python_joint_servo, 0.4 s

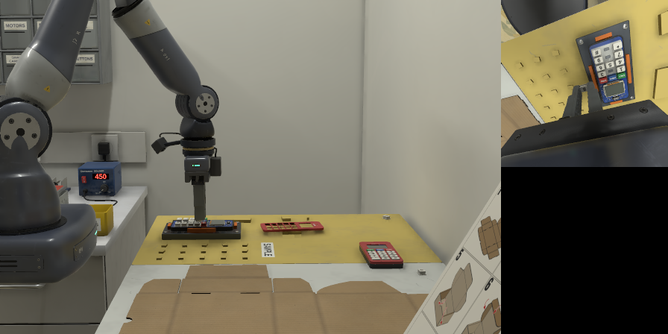R joints -28 34 110 -1 36 30, 372 166 59, 1 -1 -100, 2 100 -1, 13. Torso joints 517. Base. Camera 467 -1240 393, 1 99 -17, 100 -1 -1
arm.servo_j([-0.494, 0.588, 1.922, -0.015, 0.625, 0.521])
arm.gripper.move(0.013)
torso.move(0.517)
base.move(0.000, 0.000, 0.000)

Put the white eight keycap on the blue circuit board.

arm.servo_j([-0.665, 0.614, 1.924, 0.003, 0.598, 0.668])
arm.gripper.move(0.010)
